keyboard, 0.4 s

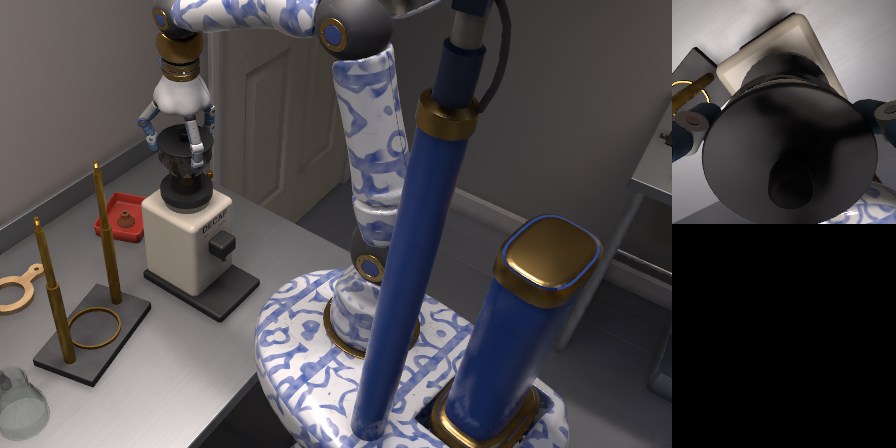R -183 743 987, 0 100 0, 100 0 -6, 85, tips 0 -51 147, 47 27 147, -37 27 147. Base. Camera 1073, 7 67 74, 99 -11 0

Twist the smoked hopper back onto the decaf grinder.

> a1 r1 z6 thumb 0 -11 1 index 20 8 2 middle -14 11 2
